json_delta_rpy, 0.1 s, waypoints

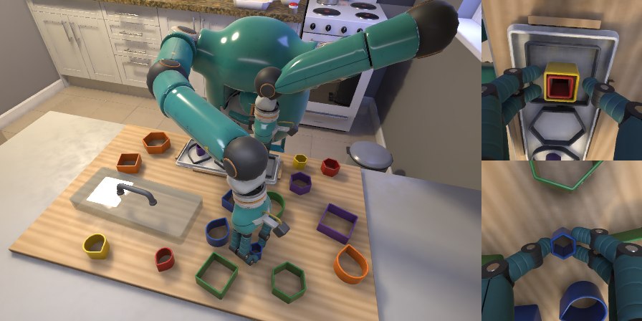R 613 120 902, 8 17 -98, 87 -49 -1, 19, tips 0 -18 144, 12 18 146, -12 18 146. L 343 81 906, -1 -1 -100, 100 0 -1, 45, tips 0 32 145, 12 -30 147, -12 -31 146. Base. Camera 906 135 1424, -72 -14 -68, -23 97 4

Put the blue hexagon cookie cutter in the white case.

{"right": {"position": {"x": -10.3, "y": -4.8, "z": 27.2}, "rotation": {"roll": -0.1, "pitch": 0.2, "yaw": 0.6}, "grip": 0.03, "thumb": {"thumb_x": 0.0, "thumb_y": 9.4, "thumb_z": -3.9}, "index": {"index_x": 0.0, "index_y": -6.5, "index_z": -2.0}, "middle": {"middle_x": 0.0, "middle_y": -9.5, "middle_z": -3.0}}, "left": {"position": {"x": 0.1, "y": 0.0, "z": 7.4}, "rotation": {"roll": 0.3, "pitch": -0.2, "yaw": -0.4}, "thumb": {"thumb_x": 0.0, "thumb_y": 0.3, "thumb_z": 0.0}, "index": {"index_x": 0.0, "index_y": 0.4, "index_z": 0.0}, "middle": {"middle_x": 0.0, "middle_y": 0.2, "middle_z": 0.0}}, "base": {"forward": 0.2, "left": 0.2, "turn_left": 0.0}}
